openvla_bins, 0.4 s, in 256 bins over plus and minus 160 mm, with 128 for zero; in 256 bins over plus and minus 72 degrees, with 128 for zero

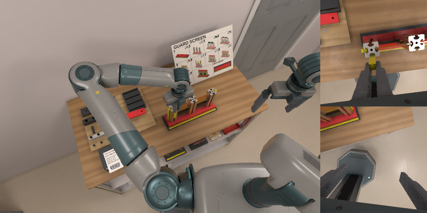R 455 9 778, 3 47 88, 100 0 -3, 128. L 83 14 961, 2 46 89, 92 -36 17, 11. Base. Camera 1084, -3 -46 -89

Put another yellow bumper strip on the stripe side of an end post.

128 128 128 128 128 128 255 129 145 160 128 128 128 0 128 128 128
